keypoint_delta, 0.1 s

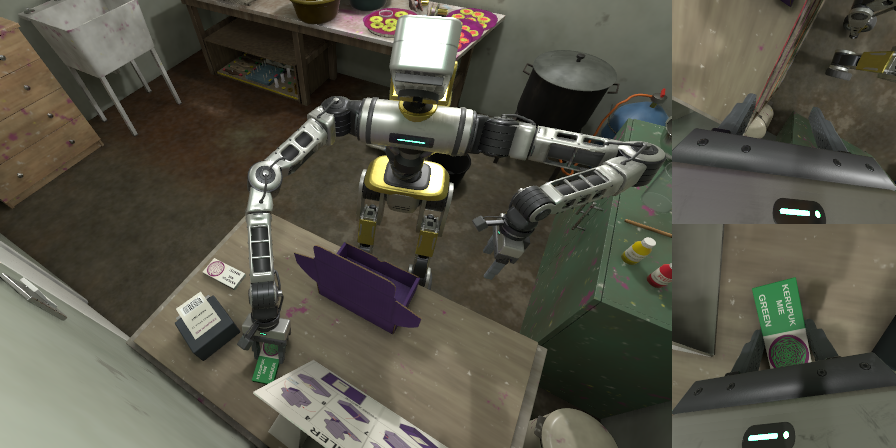R -220 933 269, -7 91 -40, -98 0 18, 56. L 357 789 455, -17 98 -10, 26 14 96, 74. Base. Camera 969, -4 80 60, 100 5 0

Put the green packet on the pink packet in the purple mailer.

R500469500496500502505500500 B500500500
